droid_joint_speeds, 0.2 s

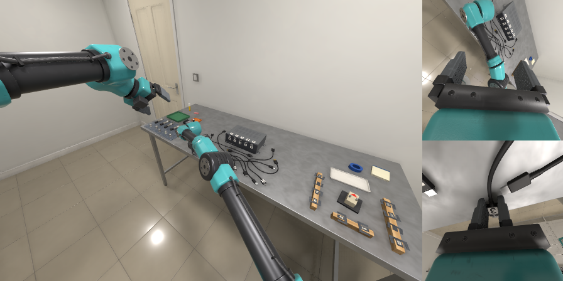R joints -20 78 31 -19 78 -99, 831 -1 12, 0 0 -100, -83 -56 -1, 20. L joints -24 11 89 0 43 -161, 610 131 448, 54 -50 -67, -14 -84 52, 94. Camera 58 -11 639, 82 -10 -57, -13 -99 0

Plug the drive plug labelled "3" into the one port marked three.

[-0.03, -0.25, 0.30, 0.00, -0.03, 0.35, 1.00, 0.00, 0.00, 0.00, 0.00, 0.00, 0.00, 0.00]
